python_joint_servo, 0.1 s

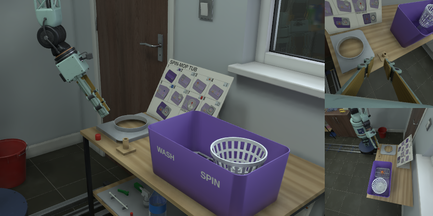R joints -20 38 140 -4 -30 -12, 662 245 164, 48 22 -85, 57 -81 11, 42. Torso joints 140. Base. Camera 1551 -757 691, -48 79 -37, 85 52 1
arm.servo_j([-0.350, 0.670, 2.440, -0.077, -0.526, -0.213])
arm.gripper.move(0.042)
torso.move(0.140)
base.move(0.000, 0.000, 0.000)

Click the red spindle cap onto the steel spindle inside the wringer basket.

arm.servo_j([-0.349, 0.722, 2.507, -0.188, -0.622, -0.135])
